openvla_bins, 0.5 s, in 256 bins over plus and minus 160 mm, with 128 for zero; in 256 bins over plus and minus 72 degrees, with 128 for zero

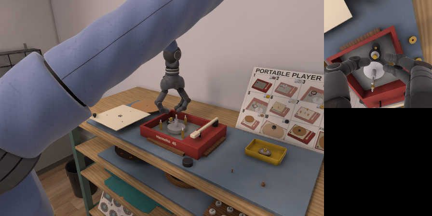R 50 17 1035, 3 92 38, 93 -16 32, 31, tips 0 -30 162, 15 24 161, -15 24 160. Base. Camera 506, -3 -92 -39

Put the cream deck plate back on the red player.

78 116 131 130 196 156 45 128 129 127 128 128 127 128 128 128 128 128 128
